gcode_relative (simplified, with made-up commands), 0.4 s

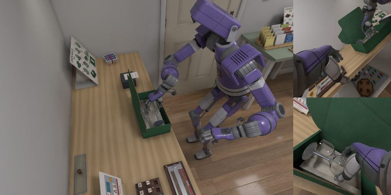R 527 65 901, 0 4 -100, 100 -7 0, 65, tips 15 7 124, 24 86 126, 6 88 125, -11 43 55. L 336 411 944, 39 -13 -91, -86 28 -42, 65, tips 15 -7 124, 21 -87 125, 4 -87 126, -13 -88 122. Base. Camera 778 841 1820, -17 -68 -71, -96 27 -2

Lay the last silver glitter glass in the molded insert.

T1 G91 G1 X-0.8 Y-0.1 Z-22.4 A0.0 B0.0 C0.0 S49.9
T2 G91 G1 X0.0 Y0.0 Z0.0 A0.0 B0.0 C0.0 S64.7
